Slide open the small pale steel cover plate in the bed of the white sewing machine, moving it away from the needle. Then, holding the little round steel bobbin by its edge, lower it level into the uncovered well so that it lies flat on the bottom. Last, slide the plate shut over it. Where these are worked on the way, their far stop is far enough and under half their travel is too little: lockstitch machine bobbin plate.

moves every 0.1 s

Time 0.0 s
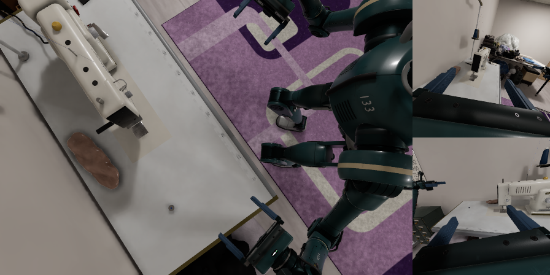C583 R531676349434507426425490566110e614732388 L517664219427507568568500573110e597723194

L500500500500500500460
L495504504499499499460
L488510509498499497460
L480517516496498494460
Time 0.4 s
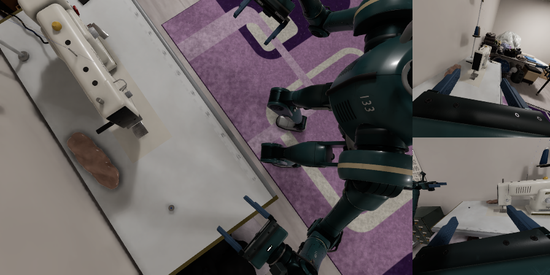C583 R531676349433507426425490566110e614732388 L514666221427509568568499573091e597723194

L472524522495496492460
L467527526494496491460
L465529528494496490460
L465530528494495490460
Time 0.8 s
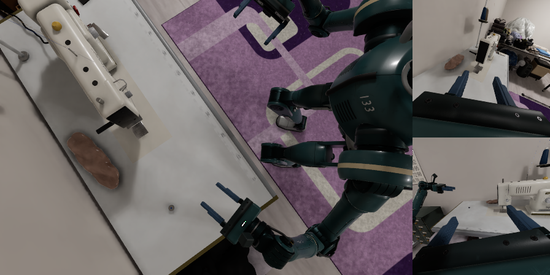C583 R531676349433507426425490566110e614732388 L501677232426525562564497577055e593719190

L465530528494495490460e475490497
L466530527493495491460e470491502
L466530528493495491463e467492506
L466529528494495490500e464494512
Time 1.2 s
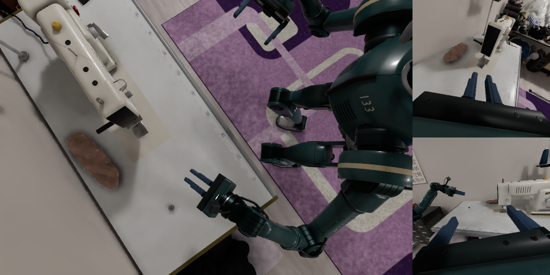C583 R531676349433507426425490566110e613732388 L484692246426543552557496582014e581715190

L466529527494496490500e462496520
L465529527494496490500
L465530528494495490500
L466530528493495490500
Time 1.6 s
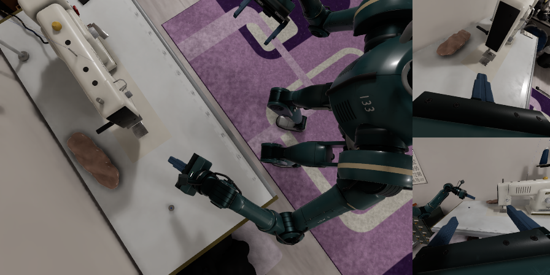C583 R531676349433507426425490566110e614732388 L471703256430556544551496586000e565713201

L467529528493495490500
L466529529493496490500
L467529528494496490500
L467528527494495490500
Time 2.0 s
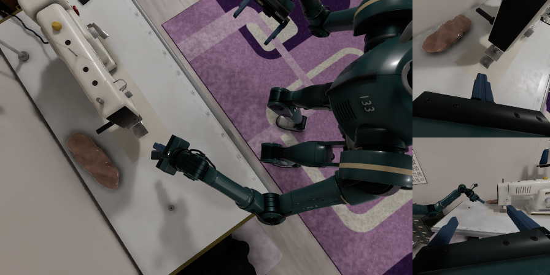C583 R531676349433507426425490566110e614732388 L455717269438572532544498590000e550710216

L469527526494495491500
L474522523495497493500
L481516517496498495500
L489509510498498497500
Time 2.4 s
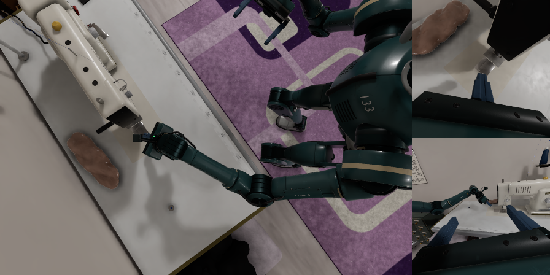C583 R531676349433507426425490566110e614732388 L445726277444579524540500592000e541703231

hold
hold
L499501501500500500500
L494507504
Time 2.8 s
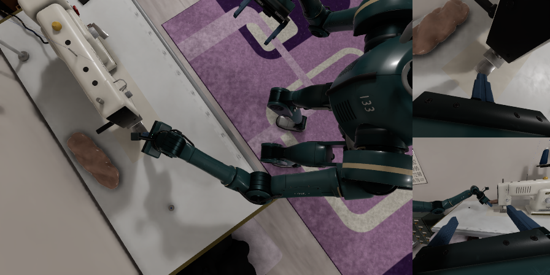C583 R531676349433507426425490566110e614732388 L444726278444580524539500592000e540702233

L488513509
L485518512e491487513
L484519513
L483517511500500500500
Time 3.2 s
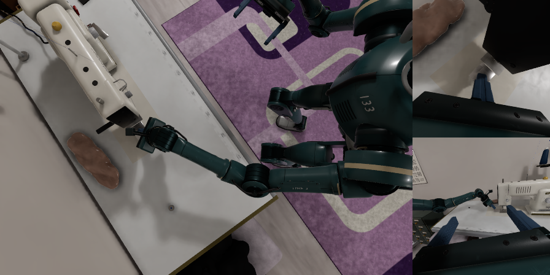C583 R531676349433507426425490566110e614732388 L438733282445580524539500592000e537698239

L486516511
L492513507
L498510501
L503506495
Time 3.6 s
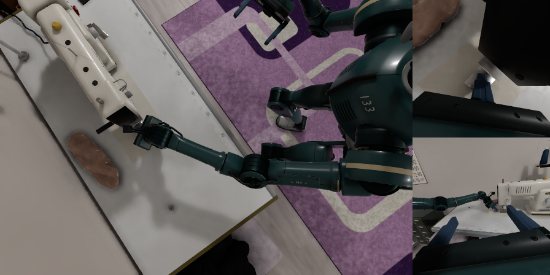C583 R531676349433507426425490566110e614732388 L435738285444580524539500592000e535694246

L507505490
L511505484
L513505482
L512505483
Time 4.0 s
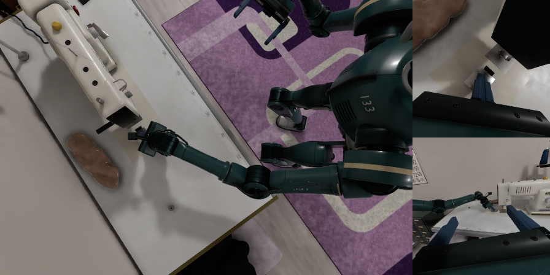C583 R531676349434507426425490566110e614732388 L439738279444579524539500592000e538700238

L510505486
L507505489
L505505492
L503505494
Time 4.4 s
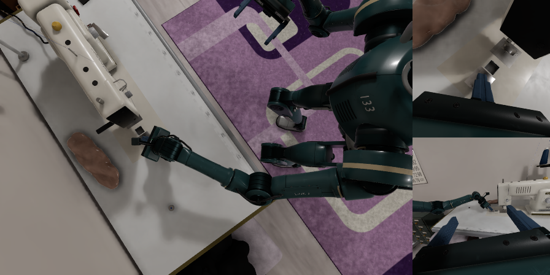C583 R531676349434507426425490566110e614732388 L441738276444579525540500592000e540702233

L502505496
hold
hold
L501500498
L502494497499500499536
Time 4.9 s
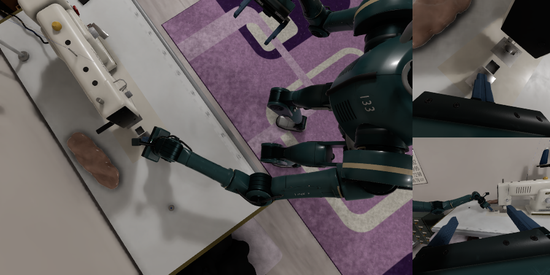C583 R531676349434507426425490566110e614732388 L442738275444580524539500592000e541702232

L503482492
L506473485
L512475472500498500500
L517483461500496500500
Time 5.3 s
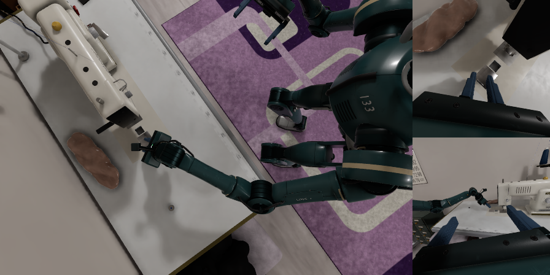C583 R531676349434507426425490566110e614732388 L445729268444580523539500592028e542702225

L520492453500496499500
L522497449500496499500
L523500448500496500500e526507462
L523501448500496500500
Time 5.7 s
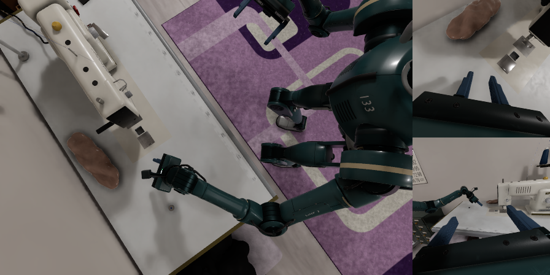C583 R531676349434507426425490566110e614732388 L454727247443580520533500594036e551704208

L523501448500496500500
L522501449500496500500
L522502450500496499500
L520503454500496499500
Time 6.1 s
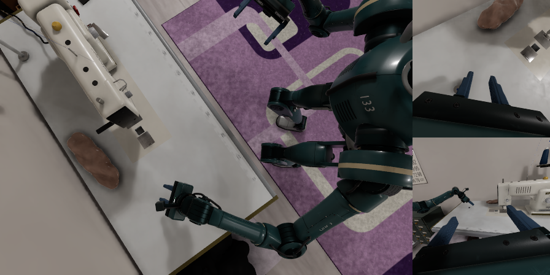C583 R531676349434507426425490566110e614732388 L463727225442580516527500596036e564703192

L515504465
L511506476
L505504487
hold
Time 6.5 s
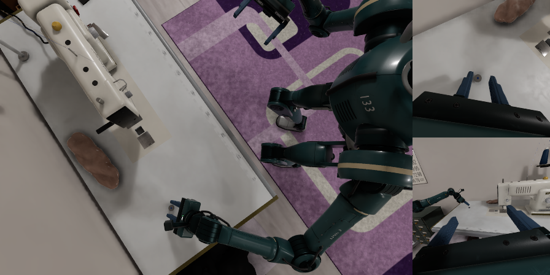C583 R531676349434507426425490566110e614732388 L468729214442580515525500597036e571701185

L500500500
hold
L500501500
L497506500
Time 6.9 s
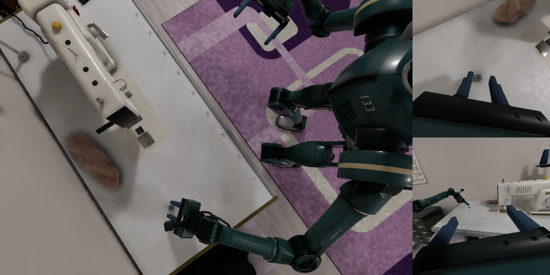C583 R531676349434507426425490566110e614732388 L468729214442580515525500597036e571701185

L494512500
L494514500
L496513500
L498512499
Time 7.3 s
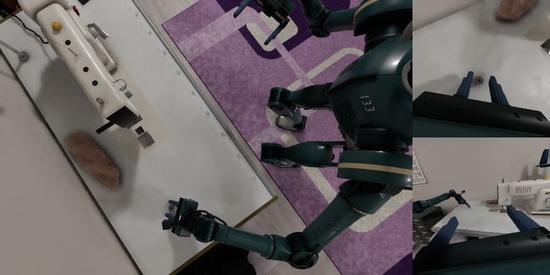C583 R531676349433507426425490566110e614732388 L466734214442580515525500597036e570703187

L499511500
L500507500
L500504500
hold
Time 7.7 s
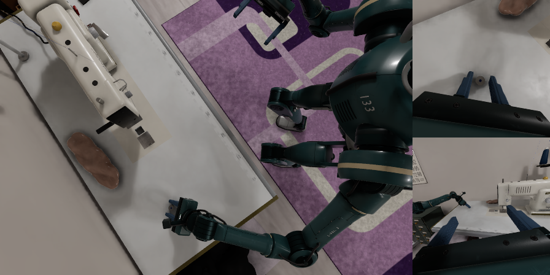C583 R531676349433507426425490566110e614732388 L466737214442580515525500597036e570704187

hold
L500500500500500500480
hold
hold
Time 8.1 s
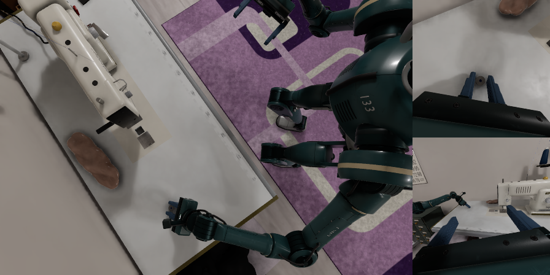C583 R531676349434507426425490566110e614732388 L466738214442580515525500597022e570704187

hold
hold
hold
L499491502
L497482506e494499503
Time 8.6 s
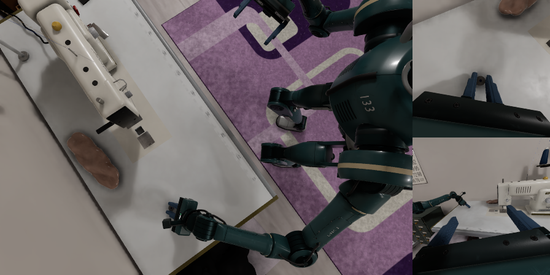C583 R531676349433507426425490566110e614732388 L466736214442580515525500597020e570704187

L494475515
L490475526500501500500
L485482537500503500500
L483492545500504500500
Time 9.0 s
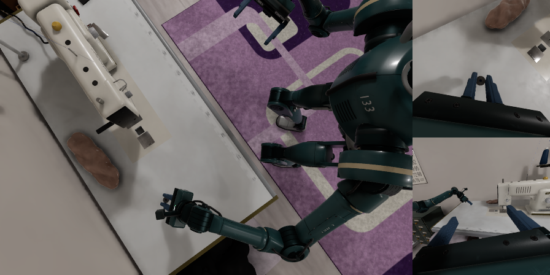C583 R531676349433507426425490566110e614732388 L462727224442580516527500596020e562703193

L482498548500504500500
L482499548500503501500
L481500549500503501500
L481500549500504500500
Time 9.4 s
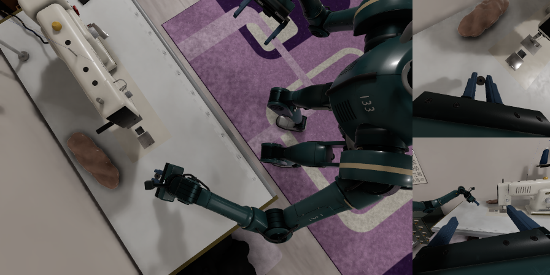C583 R531676349433507426425490566110e614732388 L454726245443580519532500595020e551704206

L482500550501504500500
L482500548500504500500
L482501548500503500500
L481502545500503501500
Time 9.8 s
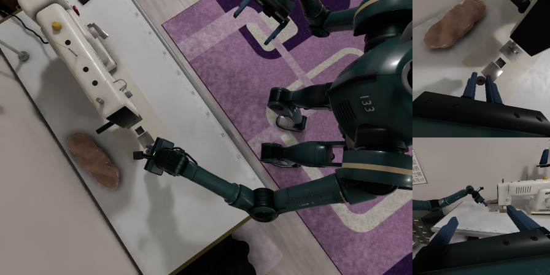C583 R531676349433507426425490566110e614732388 L446727266445580522537500593020e542701223

L482506538
L483509530500501500500
L484513524
L485514521
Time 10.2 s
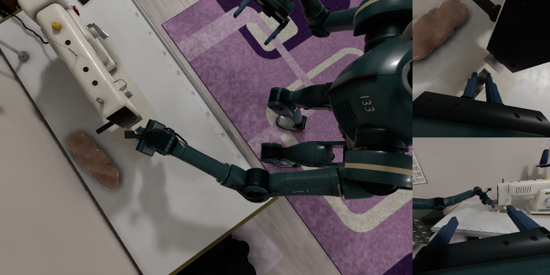C583 R531676349433507426425490566110e614732388 L439729279445580523539500592020e536696237

L489515514
L493513508500500501500
L497508503
L499503501
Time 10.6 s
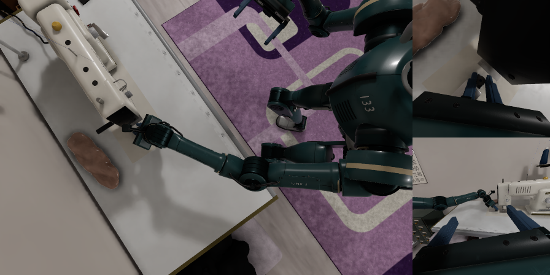C583 R531676349433507426425490566110e614732388 L435735285445580524539500592020e535693245

hold
hold
hold
L500502499
L499504498
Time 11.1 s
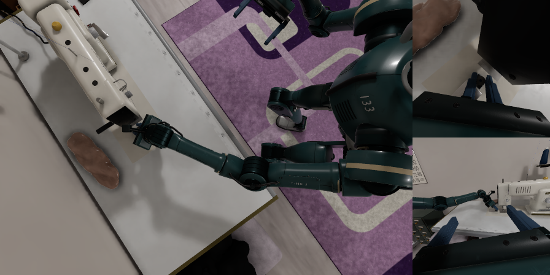C583 R531676349433507426425490566110e614732388 L435736285444580524539500592020e535693244

L499506498
L500505500
L501505500
L500505500
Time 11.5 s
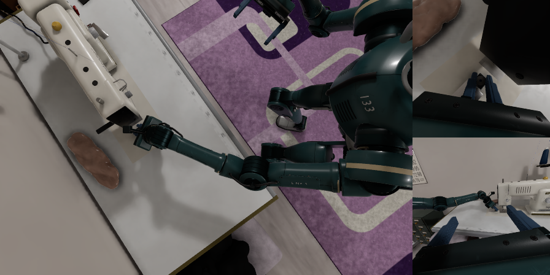C583 R531676349434507426425490566110e614732388 L435738285444580524539500592020e535694245

L500504500
hold
hold
L500501500500500500510
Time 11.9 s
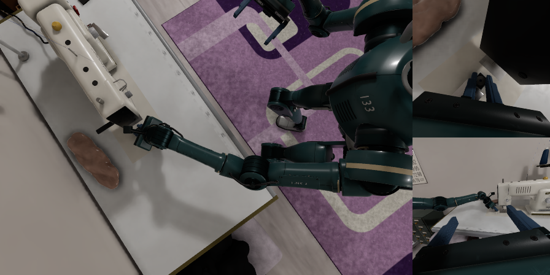C583 R531676349433507426425490566110e614732388 L435739285444580524539500592020e535694245

L500501500500500500506
hold
hold
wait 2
L500496499
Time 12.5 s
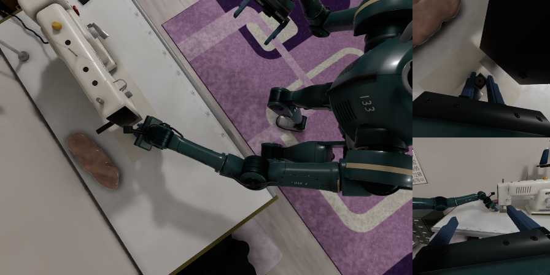C583 R531676349434507426425490566110e614732388 L435739285444580524539500592025e535694245

L501492498500500499490
L505490491500500500475
L511493484e508517479
L514499480e511519475
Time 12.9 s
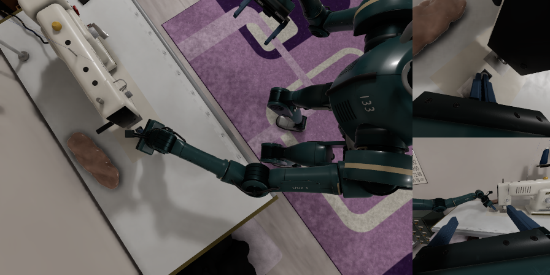C583 R531676349434507426425490566110e614732388 L437736281444580523539500592004e537697240

L514501481e510515476
L510504486
L506506492
L502507497
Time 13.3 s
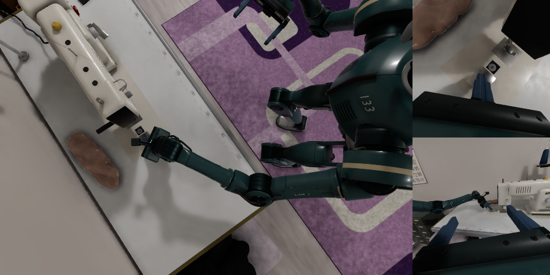C583 R531676349434507426425490566110e614732388 L441737275444580523539500592000e540702232

L500507500
L497505505
L494503510
L490503515
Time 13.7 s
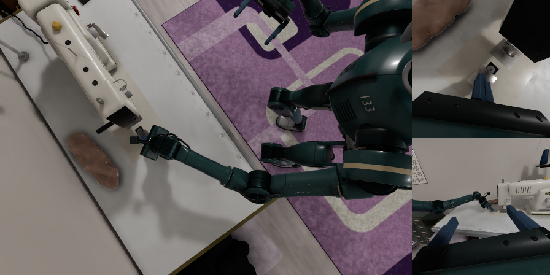C583 R531676349433507426425490566110e614732388 L440738277444579524539500592000e540701234

L489504517
L490504516
L491504513
L493504510
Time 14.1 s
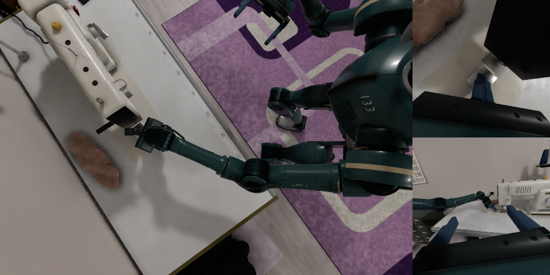C583 R531676349433507426425490566110e614732388 L435738284444579524539500592000e536696243

L496504507
L498504504
hold
hold
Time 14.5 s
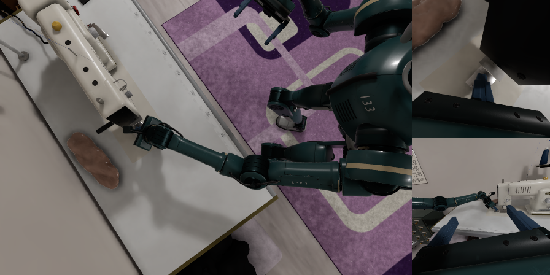C583 R531676349433507426425490566110e614732388 L434738285444580523539500592000e535694246

hold
L500498501
L501493500500500499540
L507485495500500500540
L517481488500500500540
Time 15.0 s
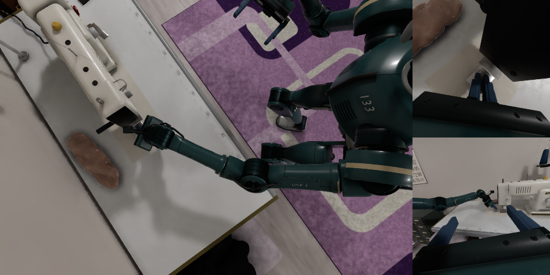C583 R531676349434507426425490566110e614732388 L437734283444580523539500592011e536695243

L525478481500500500540
L528474479501500500540
L529473479501500500540e513513467
L529475480500500499540
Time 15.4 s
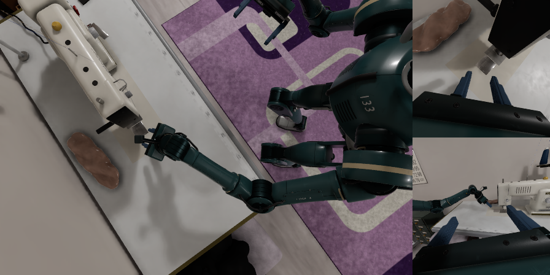C583 R531676349434507426425490566110e614732388 L449723275444579524539500592047e541701227

L523480484500500499537
L516485488
L509492493
hold
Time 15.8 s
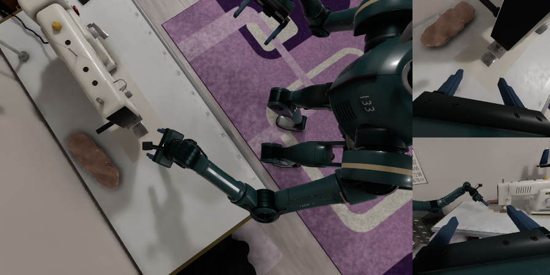C583 R531676349434507426425490566110e614732388 L455718270445580524539500592079e544703220

L500500500
hold
hold
hold
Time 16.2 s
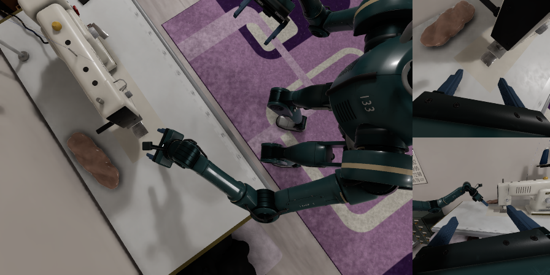C583 R531676349434507426425490566110e614732388 L455718270445580524539499592080e544703220

hold
hold
hold
hold
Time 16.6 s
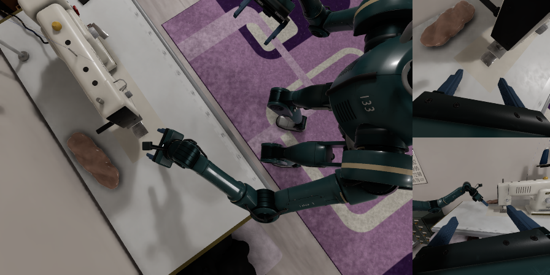C583 R531676349434507426425490566110e614732388 L455718270445580524539499592080e544703220

done
